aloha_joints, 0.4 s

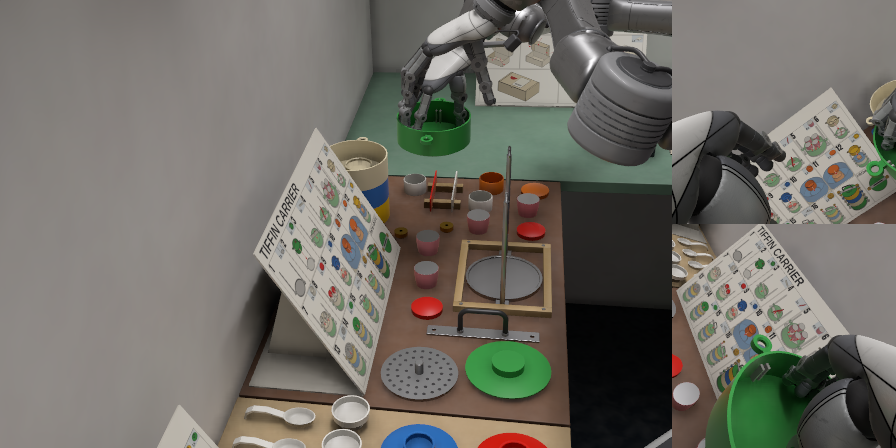R joints 69 51 -51 110 66 -73 34, 684 -111 256, 1 0 -100, 81 59 1, 91, tips 11 4 137, 25 112 135, 6 110 136, -11 112 132. L joints 99 51 -69 112 74 -89 83, 650 62 396, 0 0 -100, -100 0 0, 104, tips 9 10 133, 25 -112 135, 6 -113 135, -11 -113 131. Torso joints 699. Base. Camera 539 1319 950, 21 -82 -53, -98 -20 -7
[1.735, 0.894, -1.197, 1.963, 1.284, -1.562, 1.443, 1.00, 0.009, 0.010, 0.133, 0.025, -0.112, 0.135, 0.006, -0.113, 0.135, -0.011, -0.113, 0.131, 1.197, 0.895, -0.889, 1.925, 1.157, -1.279, 0.599, 0.88, 0.011, 0.004, 0.137, 0.025, 0.112, 0.135, 0.006, 0.110, 0.136, -0.011, 0.112, 0.132, 0.699, 0.000, 0.000, 0.000]

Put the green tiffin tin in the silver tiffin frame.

[1.734, 0.894, -1.197, 1.963, 1.282, -1.562, 1.443, 1.00, 0.009, 0.010, 0.133, 0.025, -0.112, 0.135, 0.006, -0.113, 0.135, -0.011, -0.113, 0.131, 1.242, 0.864, -0.885, 2.159, 1.135, -1.416, 0.852, 1.00, 0.006, -0.040, 0.116, 0.025, 0.112, 0.135, 0.009, 0.138, 0.125, -0.017, 0.127, 0.127, 0.699, 0.000, 0.000, 0.000]
